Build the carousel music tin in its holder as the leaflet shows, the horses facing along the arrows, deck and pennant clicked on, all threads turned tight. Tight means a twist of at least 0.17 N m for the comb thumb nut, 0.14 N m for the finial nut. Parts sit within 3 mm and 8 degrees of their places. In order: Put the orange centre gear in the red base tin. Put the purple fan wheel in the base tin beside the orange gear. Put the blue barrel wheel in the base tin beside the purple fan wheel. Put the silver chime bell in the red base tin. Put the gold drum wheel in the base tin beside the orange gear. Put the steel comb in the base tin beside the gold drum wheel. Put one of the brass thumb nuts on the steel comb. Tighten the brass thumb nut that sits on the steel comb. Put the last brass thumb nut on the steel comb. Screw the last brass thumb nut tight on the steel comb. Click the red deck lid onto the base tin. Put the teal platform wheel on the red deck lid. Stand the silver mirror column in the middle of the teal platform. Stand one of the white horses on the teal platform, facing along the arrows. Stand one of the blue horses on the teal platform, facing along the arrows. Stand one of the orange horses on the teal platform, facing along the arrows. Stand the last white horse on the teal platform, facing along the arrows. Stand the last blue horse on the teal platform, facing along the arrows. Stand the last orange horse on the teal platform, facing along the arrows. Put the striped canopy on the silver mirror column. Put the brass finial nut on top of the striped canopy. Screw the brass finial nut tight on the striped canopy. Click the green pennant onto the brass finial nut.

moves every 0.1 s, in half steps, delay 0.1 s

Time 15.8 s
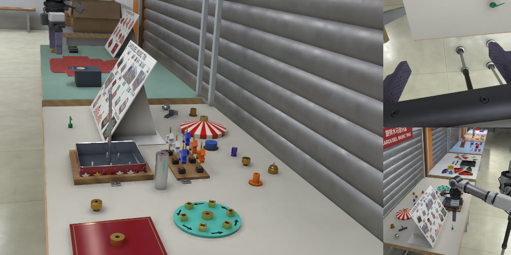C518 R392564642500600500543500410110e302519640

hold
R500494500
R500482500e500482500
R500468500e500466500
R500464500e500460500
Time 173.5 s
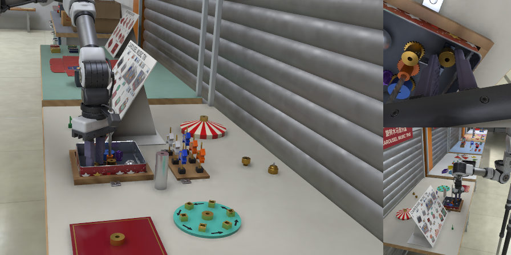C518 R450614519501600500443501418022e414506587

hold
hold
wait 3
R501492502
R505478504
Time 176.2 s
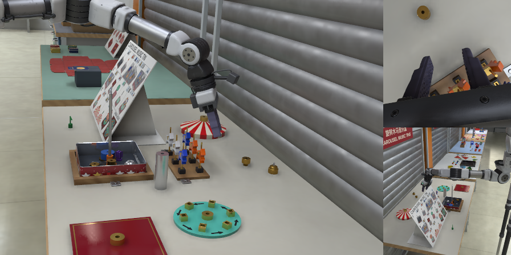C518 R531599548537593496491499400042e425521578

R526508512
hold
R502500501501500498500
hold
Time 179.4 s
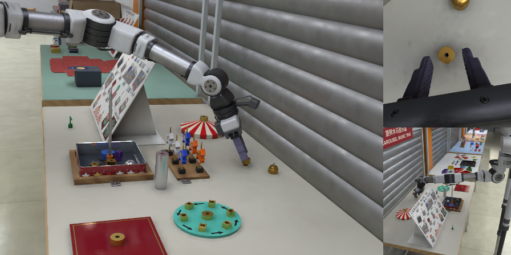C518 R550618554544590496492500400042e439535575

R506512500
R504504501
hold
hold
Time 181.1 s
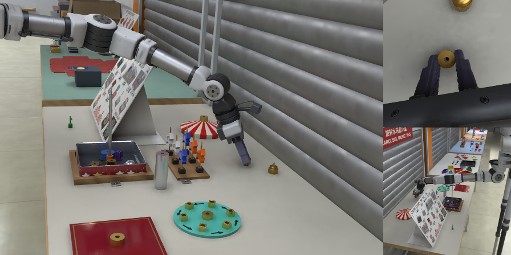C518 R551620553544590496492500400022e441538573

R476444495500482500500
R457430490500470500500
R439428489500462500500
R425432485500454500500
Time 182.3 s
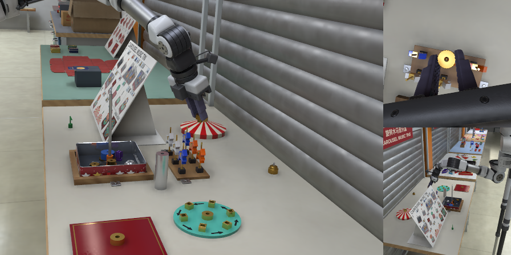C518 R514585546534589531568499427022e428500583

R460476493499476502500e498496501
R480490496
hold
hold
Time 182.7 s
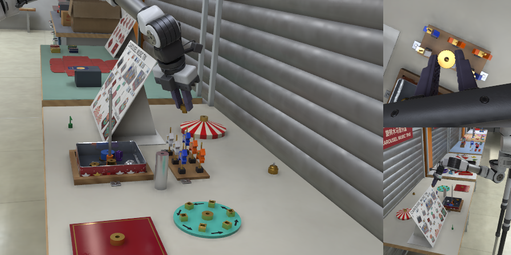C518 R505580544528589536580499440022e426499584

hold
B496500500
B485499500
B473499500
B470499500
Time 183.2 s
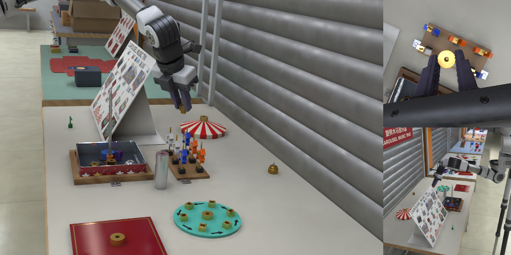C518 R504580544527589536580499440022e425499584

B480500500
R502502501500498500500
hold
R504504501
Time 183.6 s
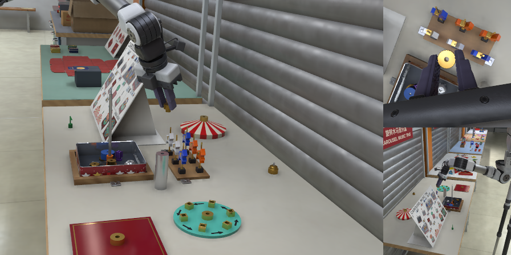C518 R494579541528589536580499441022e416499581

hold
hold
hold
R490508497500494500500
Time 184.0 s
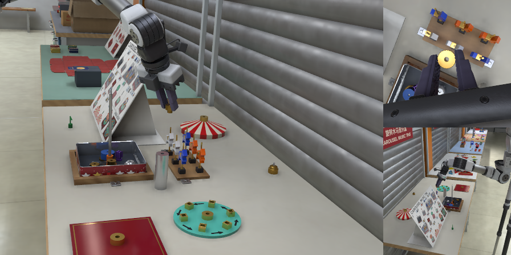C518 R495579541528589536581499441022e417499581

R474514490500484500500
R452526480502470501500
R434534470502460501500
R415538463500450500500
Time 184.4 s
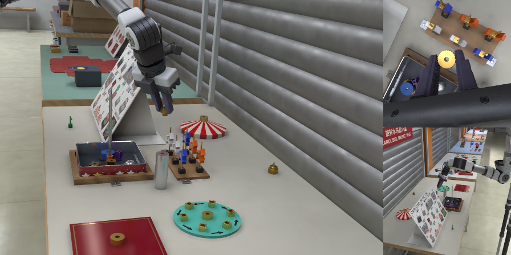C518 R489583539522589540588499453022e419500579

R406536458498446501500
R401532459498444501500
R400532463498442501500
R400534473498442499500
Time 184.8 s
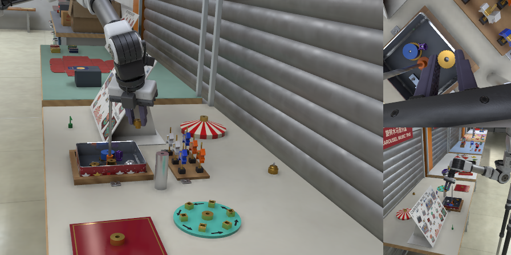C518 R473589531509589544599499483022e422503577

R401540482500442500500
R412550493502446501500
R428560504501454502500
R452562509499468502500
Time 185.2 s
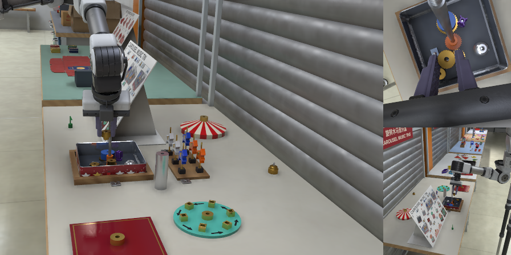C518 R453598527492589544598498522022e423508577

R473556509500480500500
R490542505500490500500
R497526503
hold
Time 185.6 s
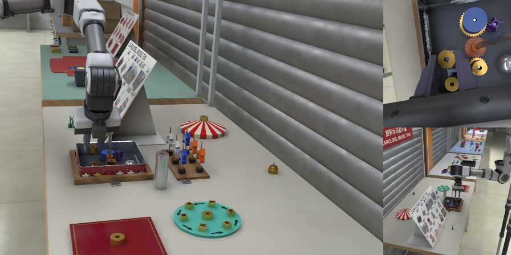C518 R447610529484589542593499538022e424516579

R500502500
hold
hold
R500502500
R500506500
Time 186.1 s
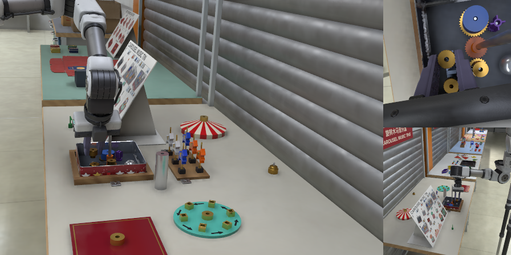C518 R446610529484589542593499538022e424516579

R500510500
R502514501
R502518501e501518502
R502518501
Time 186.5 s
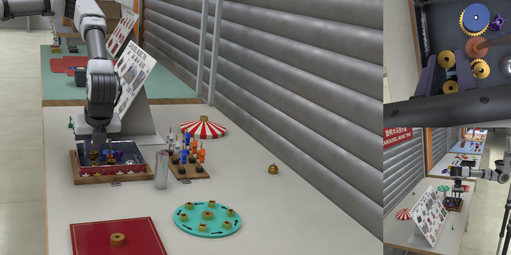C518 R447613529484589542593499538022e424517579

R500516500
R500510500
hold
hold
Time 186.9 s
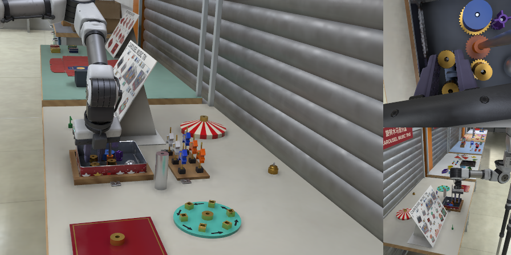C518 R447615529484589542593499538022e425520579

R500502500500530500500
R500502500500558500500
R502502501500576500500
R500502500500572500500
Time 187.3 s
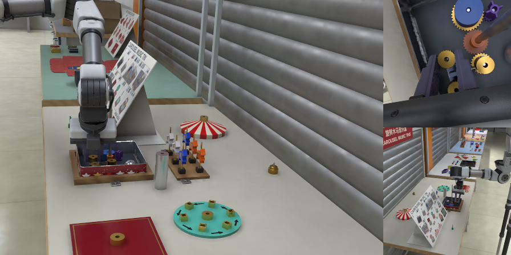C518 R447615529495589545599499514022e425518578

R500502500500546500500
R500502500500518500500
hold
hold
